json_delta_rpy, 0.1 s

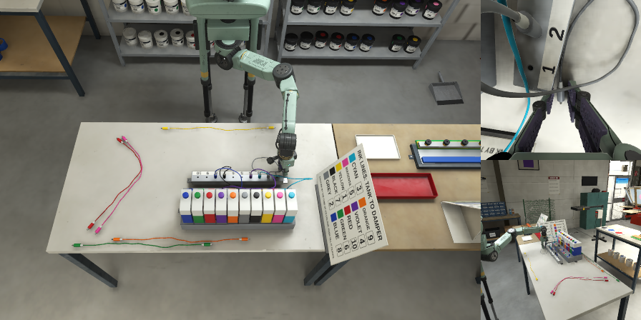R 822 251 22, -2 9 -100, -97 -24 0, 24. Base. Camera 1596 -20 1434, -51 4 -86, 3 100 3

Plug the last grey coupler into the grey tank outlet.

{"arm": {"position": {"x": 0.3, "y": 0.5, "z": -0.4}}}
